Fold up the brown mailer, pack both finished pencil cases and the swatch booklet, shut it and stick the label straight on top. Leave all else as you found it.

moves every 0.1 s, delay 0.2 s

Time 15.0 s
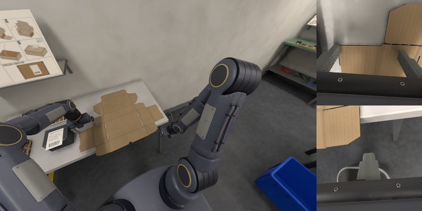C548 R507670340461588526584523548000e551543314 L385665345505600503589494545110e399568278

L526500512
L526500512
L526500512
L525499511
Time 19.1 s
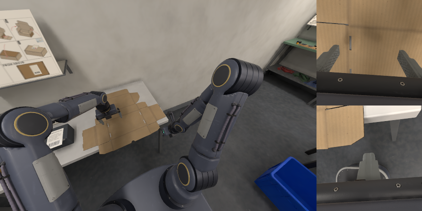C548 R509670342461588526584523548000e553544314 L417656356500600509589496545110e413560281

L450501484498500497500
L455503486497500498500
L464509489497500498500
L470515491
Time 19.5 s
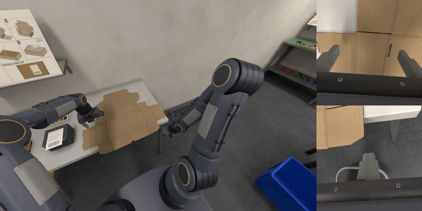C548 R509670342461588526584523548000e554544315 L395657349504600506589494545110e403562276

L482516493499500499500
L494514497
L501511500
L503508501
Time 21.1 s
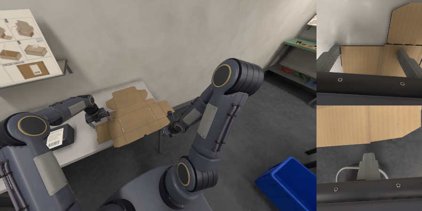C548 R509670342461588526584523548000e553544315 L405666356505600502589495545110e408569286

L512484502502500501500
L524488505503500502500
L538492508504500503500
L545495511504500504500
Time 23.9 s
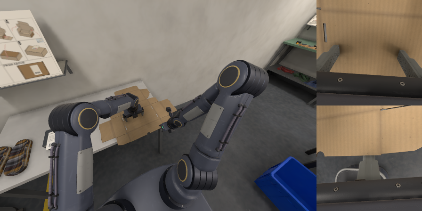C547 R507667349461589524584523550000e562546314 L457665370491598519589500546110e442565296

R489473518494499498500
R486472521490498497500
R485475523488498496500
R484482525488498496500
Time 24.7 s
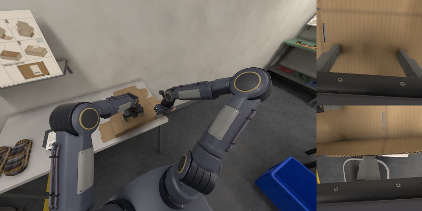C547 R499651364468595501584527547000e570557324 L457665370490597520589500547110e443565296

R490509515497499498500
R492509511497500498500
R494509508497500498500
R496509506497499499500
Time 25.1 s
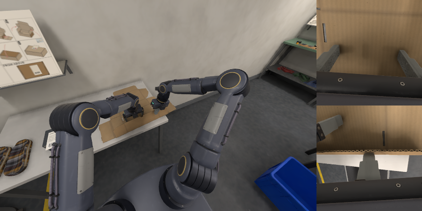C547 R495655371472596494584527546000e566563333 L457665370490597520588500547110e443565296

R496510505498499499500
R497510503498500499500
R498512503498500499500
R498515502498500499500
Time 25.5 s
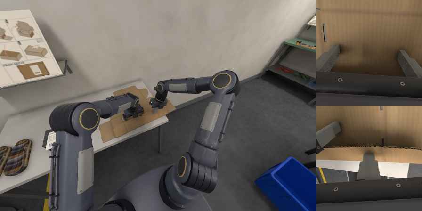C547 R493657374474596490584528546000e563567337 L457665370490597520588500547110e443565296

R498517502
R499517501499500498500
hold
hold
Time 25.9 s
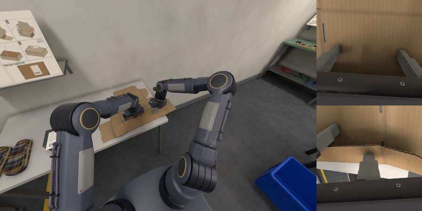C547 R493659375474596488585528545000e562568339 L456666371490597520588500547110e443566297

hold
hold
hold
hold
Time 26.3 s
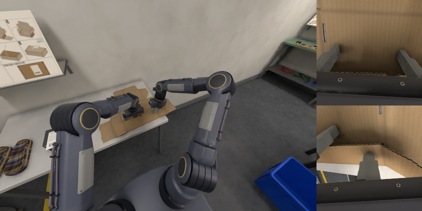C547 R493659376475596488585528545000e562569339 L457665370490597520589500547110e443566296

hold
hold
hold
hold
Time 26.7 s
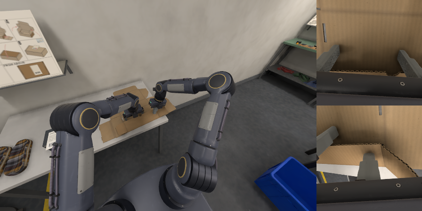C547 R493660376475596488585528545000e562569339 L457665370490597520589500547110e443565296

hold
hold
hold
hold
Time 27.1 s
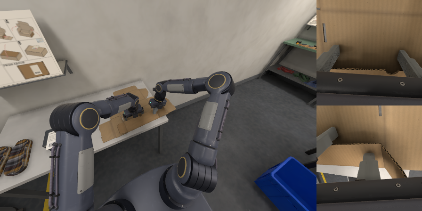C547 R493660376475596489585528545000e562569339 L457665370490597520589500547110e443565296

hold
hold
hold
hold
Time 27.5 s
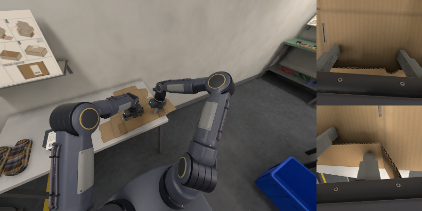C547 R492661376475596489585528545000e562569339 L457665370490597520589500547110e443565296

hold
hold
R501497496
R501488496498499499510
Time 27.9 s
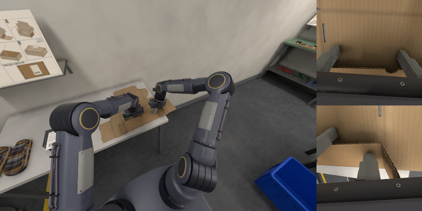C547 R492661376475596489585528545000e562569339 L457665370490597520589500547110e443565296

R499483499499499499507
R496483505501499499517
R491487517502498498500e490505508
R488491530502497497534
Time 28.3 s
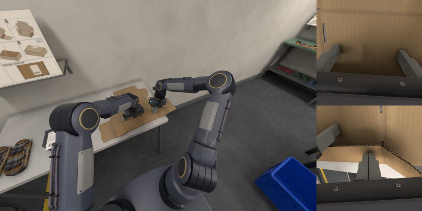C547 R493656375476596487585527545010e561567338 L457665370490597520588500547110e443565296

R489496541503498495500
R493501547504499494540
R498505551504499493534
R502508555504499493522
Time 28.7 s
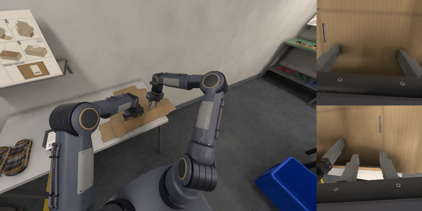C548 R489653386480597489585523548044e556571342 L457665370490597520589500546110e443565296

R500512554505500493500
R497516547505500493500
R495518532503500495500
R496518516502500497500
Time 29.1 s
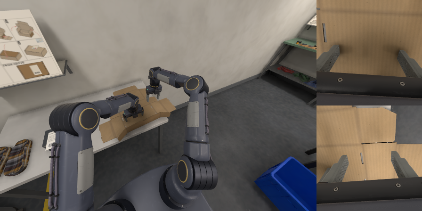C548 R489656408490599494586512550080e542582351 L457665370490598520589500546110e443565295

R498517505
R499516500
R500511499
hold
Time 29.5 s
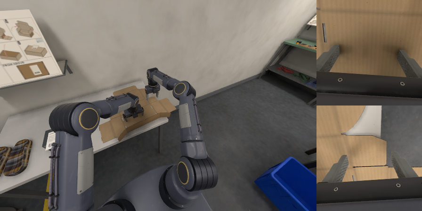C548 R488664417495600497586506550080e533592354 L457665370490597520589500546110e443565295

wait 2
R499499499
hold
R499498498
hold
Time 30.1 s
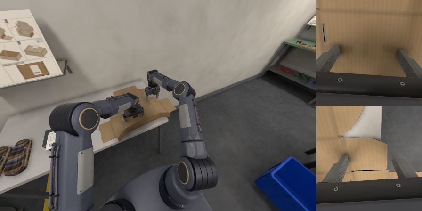C548 R488666417495600497586506550080e533592355 L457665370490597520589500546110e443565295

R499499499
R499500499
hold
R499499498e502504501
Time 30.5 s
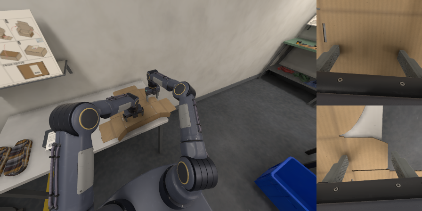C548 R487666417495600497586506550080e533592354 L457665370490597520589500546110e443565295

R495499497
R491500495
hold
R495498496
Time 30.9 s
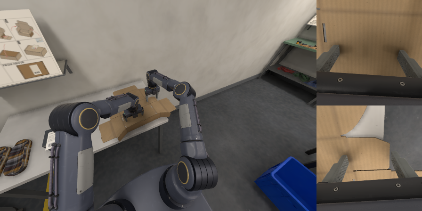C548 R486666416495600497587506550081e533592355 L457665370490597520589500546110e443565295

R495494496
R494488496
R493484495
R490481494
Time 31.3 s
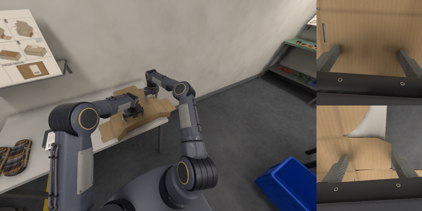C548 R486664416496600498587505550081e532591354 L457665369490598520589500546110e443565295

R488480492
R487481492
R496490497
R507501503
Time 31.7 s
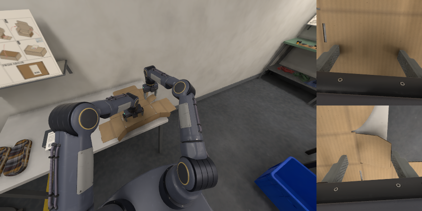C548 R483656415496600498587504550081e531587353 L457665370490597520589500546110e443565295

R513515507
R511524506
R502523500
R494514496
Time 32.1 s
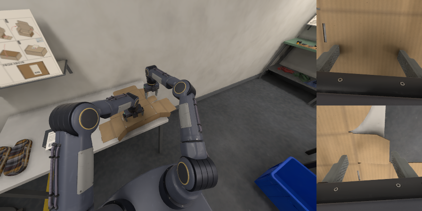C548 R486659416495600497586506550080e532589353 L457665370490597520589500546110e443565295

R490500495499500500500
R488490496498500499500
R483482496497500498500
R479480496496499498497
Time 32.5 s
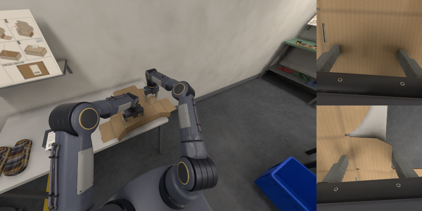C548 R485662416496600496587506549081e530591354 L456665370490597520589500546110e443565295

R477484497497499496500
R478489498499499494500
R484495498500499496497
hold
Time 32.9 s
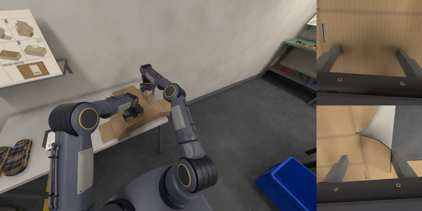C548 R478656416503600492587501549079e517595353 L457665370490598520588500547110e443565296

R498500499500500500497
R499499498
R499499498500500501497
hold
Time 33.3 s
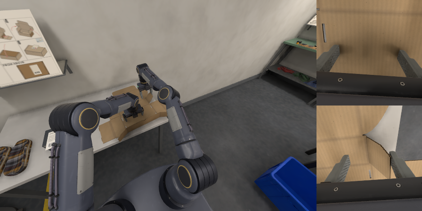C548 R476655415505600493587499550074e514596353 L457665370490598520588500547110e443565295

R500500499500500500497
hold
R500500499500500500497
hold
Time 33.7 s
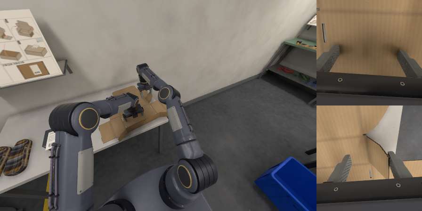C548 R477655415505600493587500550068e514596353 L457665370490598520588500547110e443565295

R499500499500500500497
hold
R499499499500500500497
R500499499
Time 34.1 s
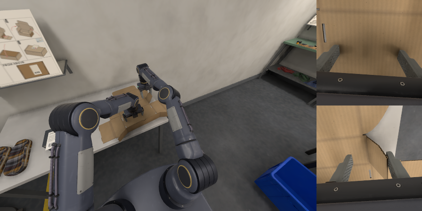C548 R476655415505600492587500550062e514596353 L457665370490598520588500547110e443565295

R500499499500500500497
hold
R500499499500500500497
hold
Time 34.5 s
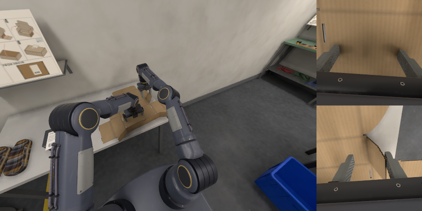C548 R476655415505600492587500550056e514596353 L457665370490598520588500547110e443565295

R500500499500500500497
hold
R500500498500500500497
hold
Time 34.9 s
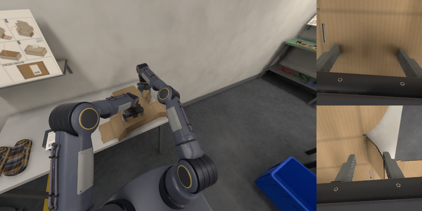C548 R476655416505600492587500550051e514596353 L457665370490598520588500547110e443565295

R500499499500500500497
hold
R500499499501500500497
hold
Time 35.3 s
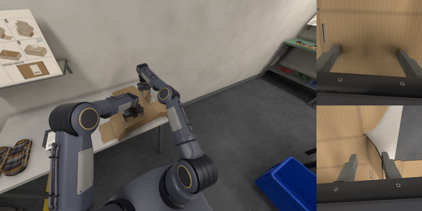C548 R476655415505600492587500550045e514596353 L457665370490598520588500547110e443565295

R500500499500500500497
hold
R499500499500500500497
hold
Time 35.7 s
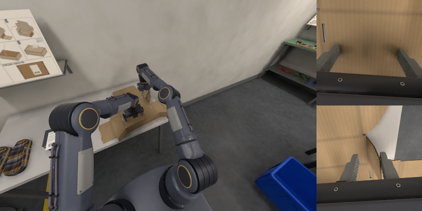C548 R476655415505600492587500550039e514596353 L457665370490598520588500547110e443565295

R500499499500500500497
hold
R500499499500500500497
hold
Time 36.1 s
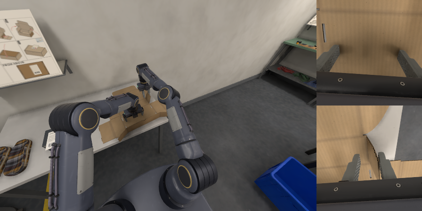C548 R476655415505600492587500550033e514596353 L457665370490598520588500547110e443565295

R500500499500500500497
hold
R500500499500500500497
hold
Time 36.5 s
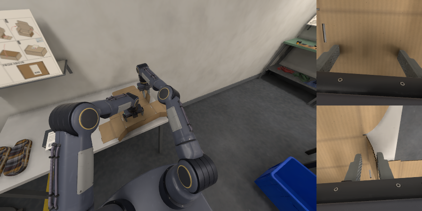C548 R476655415505600492587500550027e514596353 L457665370490598520588500547110e443565295

R500499498500500500497
hold
R500499499500500500497
hold
